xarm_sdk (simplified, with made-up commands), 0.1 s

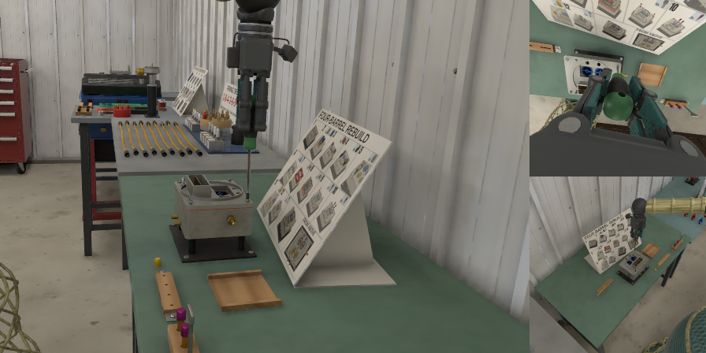R 768 62 272, 0 -1 -100, 38 -93 1, 31. Base. Camera 1010 -857 413, -21 94 -26, 97 24 6
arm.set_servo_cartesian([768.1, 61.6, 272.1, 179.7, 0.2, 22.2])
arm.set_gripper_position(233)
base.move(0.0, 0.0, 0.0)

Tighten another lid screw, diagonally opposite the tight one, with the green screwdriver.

arm.set_servo_cartesian([767.8, 62.5, 270.9, 179.8, 0.2, -4.6])
arm.set_gripper_position(0)
